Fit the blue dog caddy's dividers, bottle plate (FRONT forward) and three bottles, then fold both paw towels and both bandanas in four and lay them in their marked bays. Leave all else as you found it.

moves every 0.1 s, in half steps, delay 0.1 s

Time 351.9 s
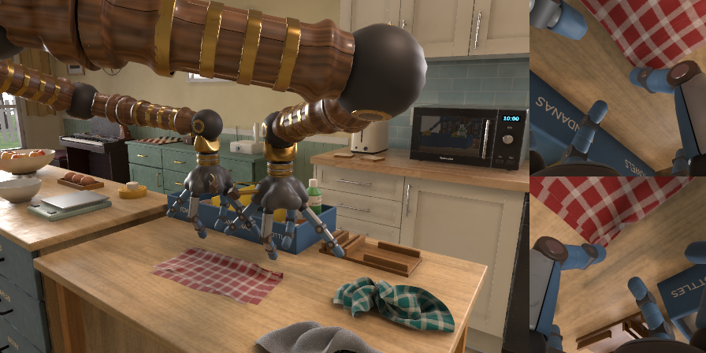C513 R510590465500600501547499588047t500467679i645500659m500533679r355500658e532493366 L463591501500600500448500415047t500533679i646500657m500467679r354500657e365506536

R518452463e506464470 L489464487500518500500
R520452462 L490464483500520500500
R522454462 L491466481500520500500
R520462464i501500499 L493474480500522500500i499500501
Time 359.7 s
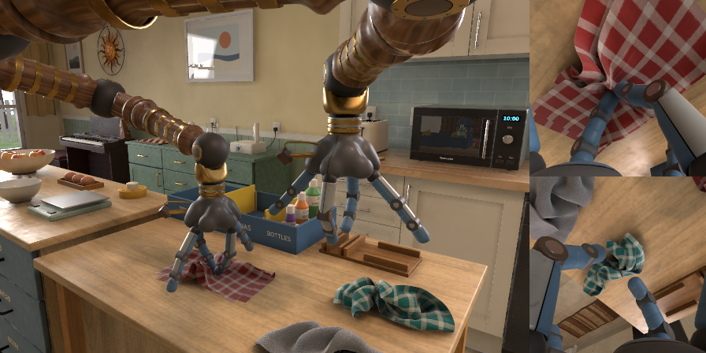C513 R535564421500600500553500585047t500467679i643500661m500533679r355500658e525473319 L470604465500600500420500561000t500508678i628500671m500489679r371500671e389506524

Li491500505r506500503
Li491500504r506500503
Li493500503
Lr505500502
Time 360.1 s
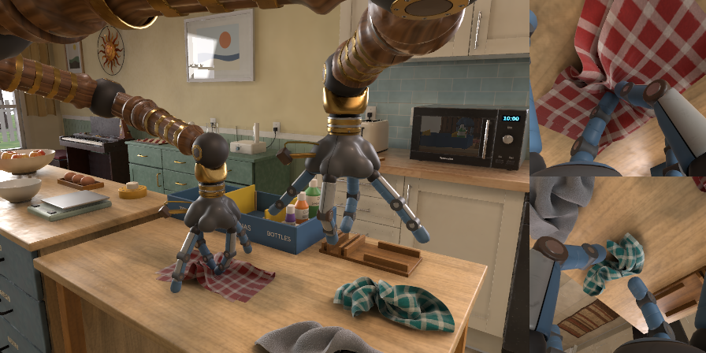C513 R535564422500600500553500585047t500467679i643500661m500533679r355500658e525473319 L470604465500600500420500561000t500508678i619500675m500489679r377500674e389506524

Li498500501r505500502
Lr505500502
Lr504500502
hold
hold
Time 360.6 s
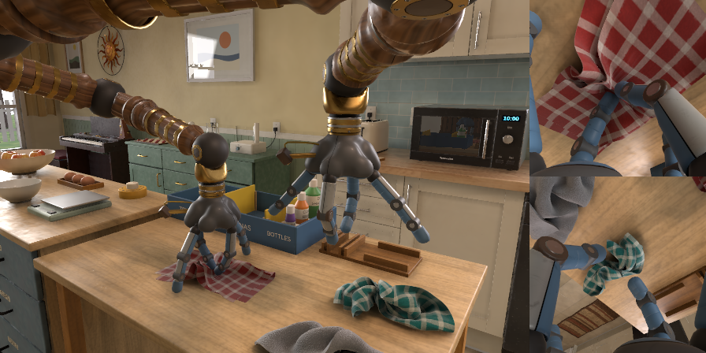C513 R535564422500600500553500585047t500467679i643500661m500533679r355500658e525473319 L470604465500600500420500561000t500508678i616500677m500489679r384500677e389506524

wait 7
L496498499
L496496499
L498490501
L498486501
